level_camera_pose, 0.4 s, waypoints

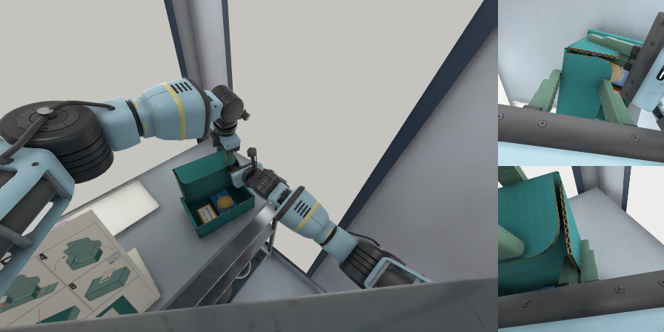R -58 464 509, -52 37 77, 83 0 56, 2. L -88 384 483, -14 97 21, 53 25 -81, 54. Base. Head -5 42. Camera 599, 0 67 74, 100 0 0
R485616377448537577583500556002 L478596371486597521553525419054 B500500500 E500500

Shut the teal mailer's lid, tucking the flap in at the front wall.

R485616377448537577583500556003 L478598370488598518554522418044
